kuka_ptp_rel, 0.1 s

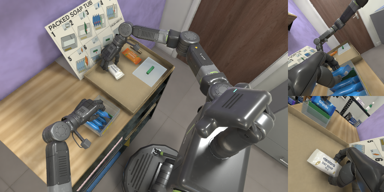R joints 78 54 -75 69 114 -66 -62, 562 -313 862, 1 3 -100, 37 93 4, 49, tips 15 14 125, 24 78 126, 7 78 125, -10 40 66, -22 39 60. L joints 73 32 -68 89 122 -58 -54, 452 -23 943, -12 -43 -89, 10 89 -44, 17, tips 15 -29 124, 23 -61 126, 6 -62 125, -10 -43 56, -22 -42 51. Torso joints 251. Base. Camera 232 237 1733, 9 -47 -88, -90 -42 13

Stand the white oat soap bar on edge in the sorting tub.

R: GRIP(32.8)
R: SET_thumb({thumb_x 0.0, thumb_y 6.8, thumb_z -1.9})
R: SET_index({index_x -1.0, index_y -3.3, index_z -0.9})
R: SET_middle({middle_x -1.0, middle_y -3.3, middle_z -0.8})
R: SET_ring({ring_x 0.0, ring_y 0.0, ring_z -1.0})
L: PTP_REL {A1 0.28, A2 0.25, A3 -0.30, A4 0.47, A5 -0.68, A6 0.10, A7 0.25}
L: GRIP(2.2)
